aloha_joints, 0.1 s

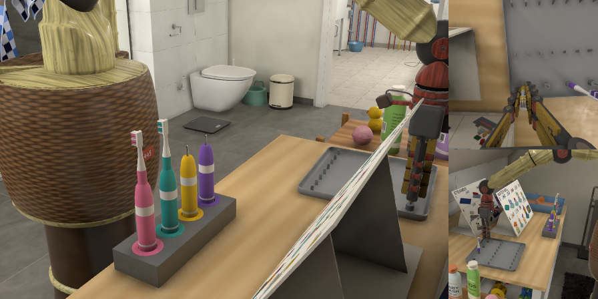R joints -3 49 36 40 0 55 7, 792 48 850, -1 0 -100, 6 100 0, 11. Torso joints 281. Base. Camera 783 -811 1262, -39 84 -39, 91 42 0
[-0.061, 0.858, 0.622, 0.702, 0.005, 0.960, 0.122, 0.08, 0.281, 0.000, 0.000, 0.000]

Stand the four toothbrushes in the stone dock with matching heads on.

[-0.061, 0.801, 0.611, 0.729, 0.005, 1.003, 0.123, 0.00, 0.281, 0.000, 0.000, 0.000]
